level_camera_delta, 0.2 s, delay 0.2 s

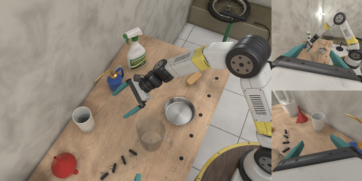R -129 987 530, -75 61 -25, -42 -16 89, 110. L 24 624 109, 9 39 92, 94 27 -20, 110. Camera 1112, -5 85 52, 100 6 0

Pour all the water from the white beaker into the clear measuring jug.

R410503479483524508500 L500500500500500500500
